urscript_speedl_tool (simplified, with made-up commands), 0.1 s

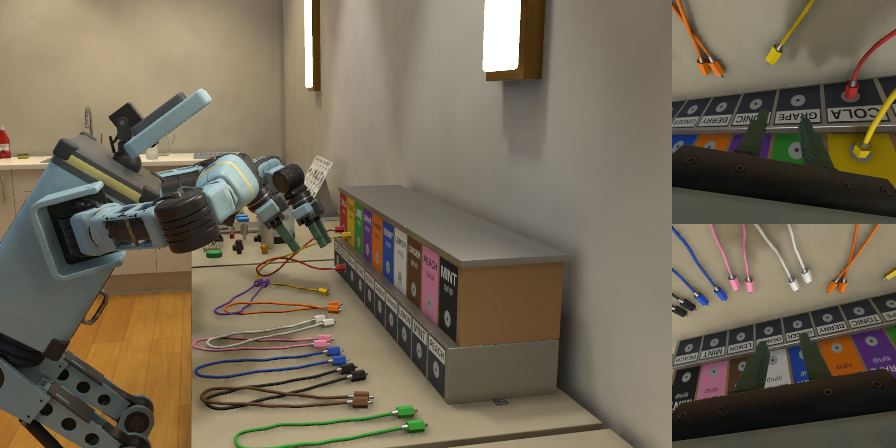R -102 335 1522, 56 82 13, -21 0 98, 38. L -35 407 1879, 49 86 -14, 26 1 97, 38. Base. Camera 557, 0 19 98, 100 1 0

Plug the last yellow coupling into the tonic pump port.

right: speedl(in_tool([0.000, 0.000, 0.000, 0.00, 0.00, 0.00]), a=5)
right: rq_move(166)
left: speedl(in_tool([0.059, -0.107, 0.135, 0.35, 0.04, 0.56]), a=5)
left: rq_move(166)
set_base([0.000, 0.000, 0.00])
